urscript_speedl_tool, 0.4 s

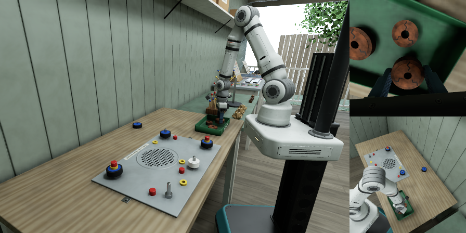R 296 415 1165, 0 100 0, 3 0 100, 57. Base. Camera 448, 1 32 95, 100 -2 0

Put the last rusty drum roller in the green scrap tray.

speedl(in_tool([0.003, 0.002, 0.046, 0.00, 0.00, 0.00]), a=5)
rq_move(100)
set_base([0.000, 0.000, 0.000])
